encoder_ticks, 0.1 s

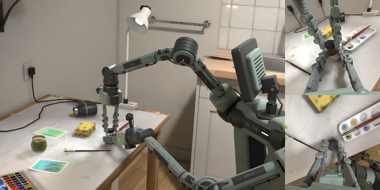R joints 138 -6 130 92 37 66 31, 508 -453 71, 0 0 -100, -100 -6 0, 26. L joints 59 -18 -66 71 -130 40 -1, 506 -447 27, 21 -90 -37, -97 -22 0, 37. Torso joints 169. Camera 1093 1135 752, -40 -87 -30, -91 41 3
3617,1983,3531,3093,2473,2803,2397,26,2718,1842,1294,2859,574,2500,2031,37,169

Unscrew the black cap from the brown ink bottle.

3627,1990,3544,3092,2457,2797,2124,0,2721,1841,1294,2858,577,2501,2029,27,168
